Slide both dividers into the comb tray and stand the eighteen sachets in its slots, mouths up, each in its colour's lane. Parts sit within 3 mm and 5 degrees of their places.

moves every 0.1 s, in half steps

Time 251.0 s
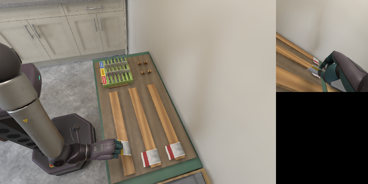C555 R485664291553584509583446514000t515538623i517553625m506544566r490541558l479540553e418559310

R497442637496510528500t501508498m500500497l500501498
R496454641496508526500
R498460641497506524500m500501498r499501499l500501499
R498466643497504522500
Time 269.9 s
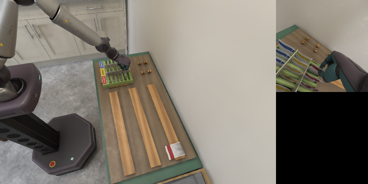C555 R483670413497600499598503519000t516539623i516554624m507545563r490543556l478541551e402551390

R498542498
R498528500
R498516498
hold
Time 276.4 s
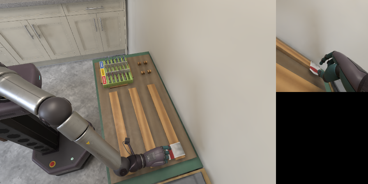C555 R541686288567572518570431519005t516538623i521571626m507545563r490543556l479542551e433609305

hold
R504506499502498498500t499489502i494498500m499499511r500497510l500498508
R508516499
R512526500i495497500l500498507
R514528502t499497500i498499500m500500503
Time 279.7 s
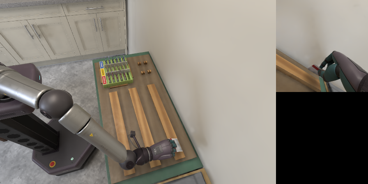C555 R547674294567572519569430519000t516539623i516554625m506544565r491540558l479540552e435600309

R448406598499500506500
R442422609497500510500t501507498m500501498r499501499l500501499
R438436621496500514500
R436448626495500518500
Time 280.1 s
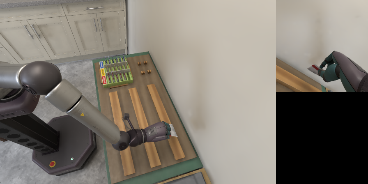C555 R540661308565574518571432519000t516539623i516554625m506545563r490541557l479541552e432577318

R435456628495500520500r500502499l500501499
R437462628495502520500
R437466630495502522500
R437470630495502522500
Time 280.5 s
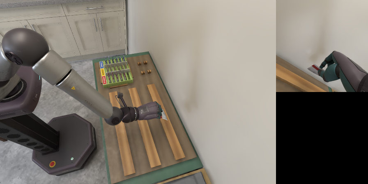C555 R529654331557581515578441520000t516539623i516554625m506545563r490543556l478542551e426560330

R437472632495502522500
R437476632495502522500
R439478633495502523500
R439480631495502523500
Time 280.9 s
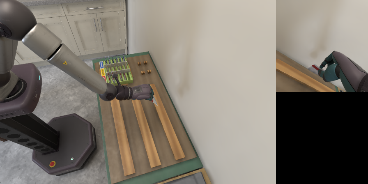C555 R519651351547587512585452521000t516539623i516554625m506545563r490543556l478542551e418549343

R439482631494502525500
R439484633494502525500
R439488633492502525500
R439492633492504527500
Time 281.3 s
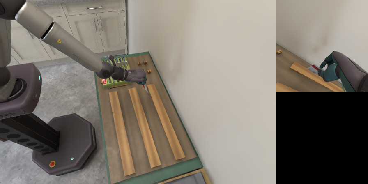C555 R510648372535593509591464521000t516539623i516554625m506545563r490543556l478542551e410543355

R439494633494504527500
R439498633494504529500
R441502633494504531500
R443506629494502531500
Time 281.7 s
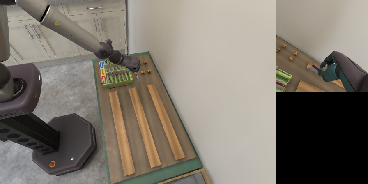C555 R500648393520598505596480520000t516539623i516554625m506545563r490543556l478542551e402541371

R444512621494502531500
R453514604494502527500
R462514583495502523500
R474510557496502516500
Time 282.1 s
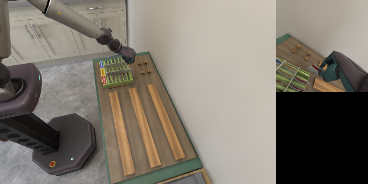C555 R492650410505600501598494519000t516539623i516554625m506545563r490543556l478542551e398543381

R484504530499502510500
R492502511
hold
R498498498500500500500
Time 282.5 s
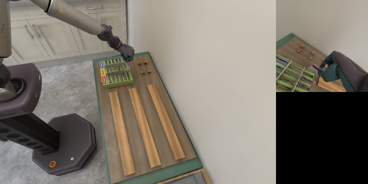C555 R489652415499600500598501518000t516539623i516554625m506545563r490543556l478542551e398544384

R498498498
hold
R498502498
R501518496500496502500
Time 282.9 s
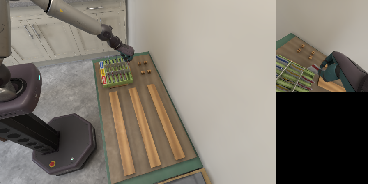C555 R489652416500600500598500519000t516539623i516554625m506545563r490543556l478542551e398544384

R501540496499492504500
R501564496499492504500
R501582496499494504500
R498586498
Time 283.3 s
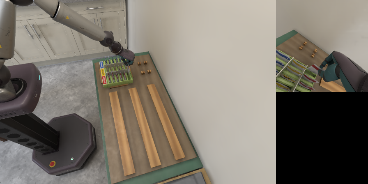C555 R489662415497600499597503522000t516539623i516554625m506545563r490543556l478542551e403548384

R498584498
R498572498
R498560498
R500544498
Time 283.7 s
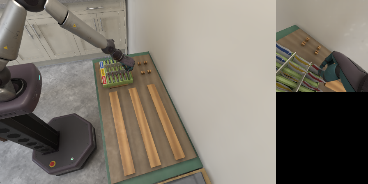C555 R489673415497600499597503523000t516539623i516554625m506545563r490543556l478542551e408555387

R500528498
R498516498
hold
hold
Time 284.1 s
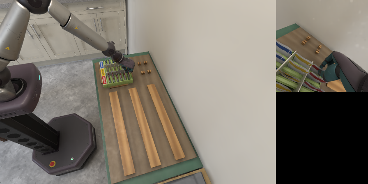C555 R489676415497600499597503523000t516539623i516554625m506545563r490543556l478542551e409557389

hold
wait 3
R499498494
hold
Rt502507497
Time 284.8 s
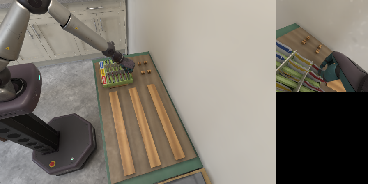C555 R489677415497600499597503522000t516539623i516554625m506545563r490543556l478542551e409557389

hold
hold
Rt499500500i500502500l501500500
hold
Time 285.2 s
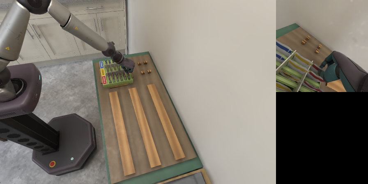C555 R489677415497600499597503523000t516539623i516556625m506545563r490543556l478542551e409557388

Ri500502500
Rt500501500i499502500
R500500498i500502500
Ri500502500
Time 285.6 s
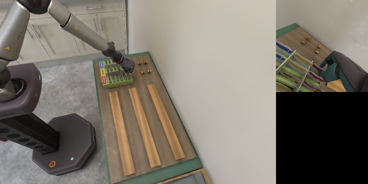C555 R490677415497600499597503523000t515539623i516559625m506545563r490543556l479542551e409557388

Ri500502500
R498498498i499502500
Ri499502500
Ri501503500
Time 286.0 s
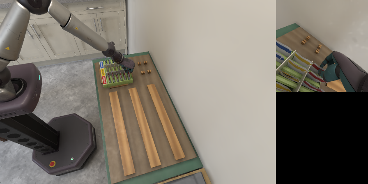C555 R490677415497600499597503523000t516540623i516561625m506545563r490543556l479542551e409557388

hold
Ri501503500
Ri501503500
hold
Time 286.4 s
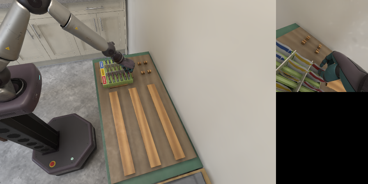C555 R490677415497600499597503523000t516540623i517564625m506545563r490543556l479542551e409557388

R498490498i501503500
R498478498i501503500
R498454498i501503500
R497428495i501504500
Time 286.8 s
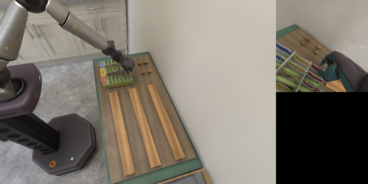C555 R490673415497600499597503523002t516540623i518568625m506545563r490543556l479542551e408555388

R480414487500500502500i501504500
R452414471497498506500i501503500
R421426457496496512500i501501500
R404440448496496514500i501500500
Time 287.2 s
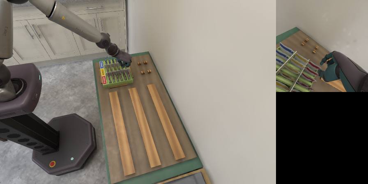C555 R484661412495600498597505523004t516540623i519571625m506545563r490543556l479542551e401545382

R397452445496496516500i501500500
R401462446496496516500
R414470453496496514500
R431478462498496512500
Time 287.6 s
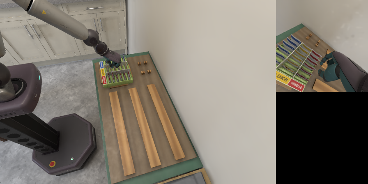C555 R467654403486599496596514525004t516540623i520571625m506545563r490543556l479542551e392536373

R453486473
R474492484
hold
R497496495500500502500
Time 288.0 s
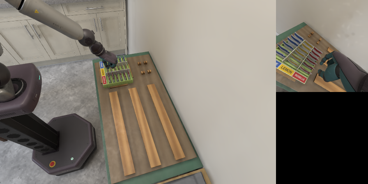C555 R462653400484599496595517526004t516540623i520571625m506545563r490543556l479542551e389533369

R498498498
hold
hold
hold
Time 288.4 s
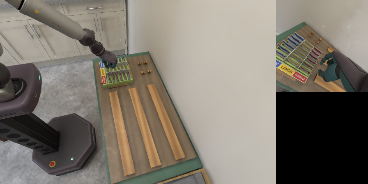C555 R462653400483598495595517526004t516540623i520571625m506545563r490543556l479542551e389533369

hold
hold
hold
hold
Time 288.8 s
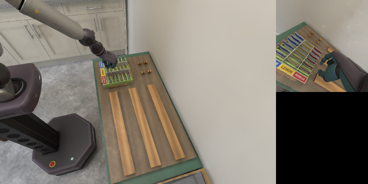C555 R462653400483598495595517526004t516540623i520571625m506545563r490543556l479542551e389533369

done
